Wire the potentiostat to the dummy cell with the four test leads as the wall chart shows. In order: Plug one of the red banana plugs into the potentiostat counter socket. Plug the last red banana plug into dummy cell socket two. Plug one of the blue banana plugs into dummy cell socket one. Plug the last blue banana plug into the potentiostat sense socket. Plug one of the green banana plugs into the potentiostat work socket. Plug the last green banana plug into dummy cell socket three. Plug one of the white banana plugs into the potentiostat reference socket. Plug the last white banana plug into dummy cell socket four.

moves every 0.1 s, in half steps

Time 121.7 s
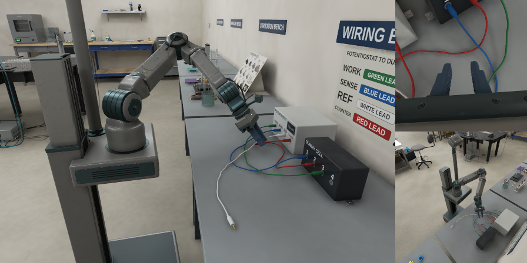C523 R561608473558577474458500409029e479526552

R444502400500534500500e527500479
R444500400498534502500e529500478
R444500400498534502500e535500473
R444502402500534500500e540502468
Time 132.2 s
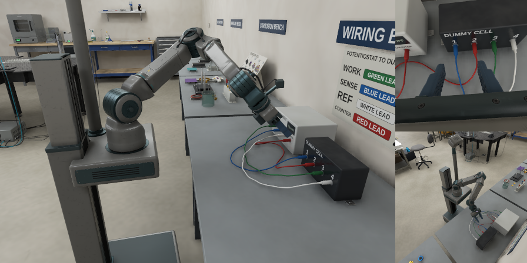C523 R576589460568573507510500400050e497520530

R463458582e420470564
R462462578501500496503e422474558
R466466570e425480551
R473472556500500498500
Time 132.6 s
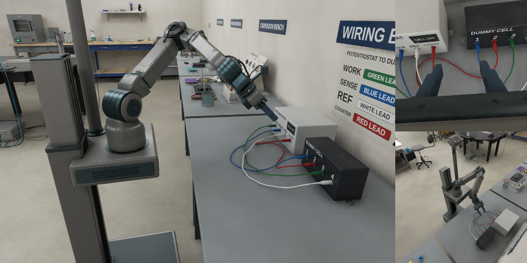C523 R568580478570571506509500400058e480515543

R484480537
R492490519
R498498508
R500500502500500500504
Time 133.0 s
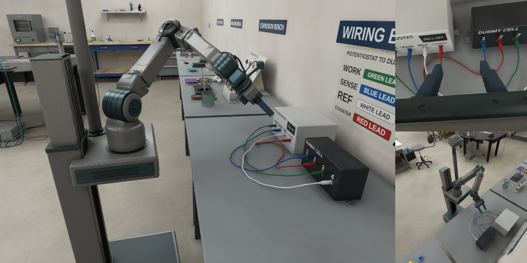C523 R566578482570571506509500400058e474514546

hold
hold
hold
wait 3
R500500500500500500503
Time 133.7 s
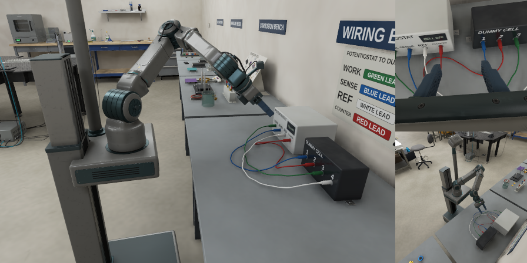C523 R566578482570571506509500400062e474514546

hold
R500500500500500500494
hold
hold
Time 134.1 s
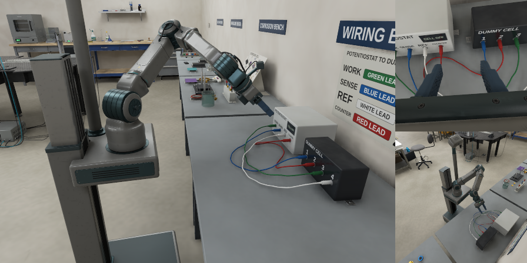C523 R566578482570571506509500400059e474514546

hold
hold
hold
hold
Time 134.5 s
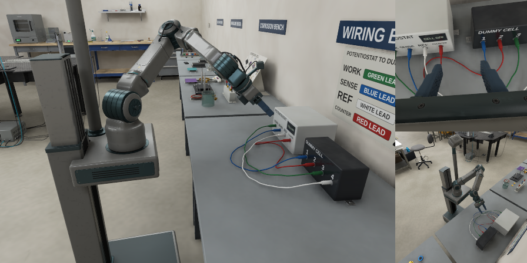C523 R566578482570571506509500400059e474514546

done
